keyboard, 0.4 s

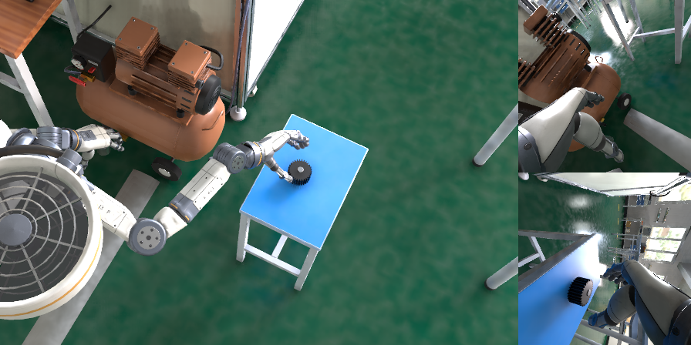R 182 1582 739, 73 65 -22, 28 1 96, 80, tips 15 0 125, 21 94 125, 4 95 125, -12 95 122, -28 95 107. L -330 1760 822, 0 100 0, -83 1 -56, 96, tips 15 12 123, 21 -106 124, 4 -106 125, -13 -107 122, -28 -104 102. Camera 2099, 6 91 41, 100 -6 0

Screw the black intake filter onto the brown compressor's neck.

R> f5 L> f5
